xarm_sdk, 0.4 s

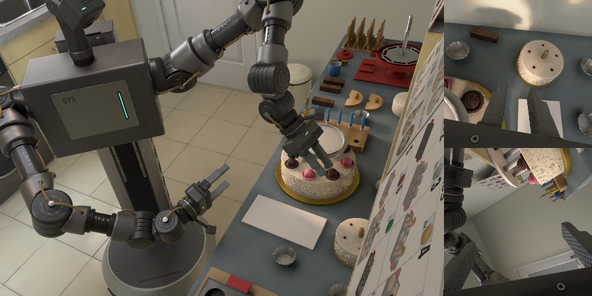R 365 321 961, -48 86 18, -36 0 -93, 110. L 471 575 1019, 53 45 -72, 63 -78 -1, 27. Base. Camera 1135 227 1758, -74 10 -66, 22 97 -10
right.set_servo_cartesian([364.6, 320.5, 961.2, -79.2, 18.1, 32.2])
right.set_gripper_position(850)
left.set_servo_cartesian([470.8, 575.0, 1019.0, -179.0, -44.1, 38.5])
left.set_gripper_position(207)
base.move(0.0, 0.0, 0.0)

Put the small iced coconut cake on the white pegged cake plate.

right.set_servo_cartesian([364.4, 320.4, 961.3, -79.2, 18.0, 32.3])
left.set_servo_cartesian([561.5, 585.9, 974.8, -180.1, -48.0, 30.0])
base.move(-0.1, 0.0, 0.0)
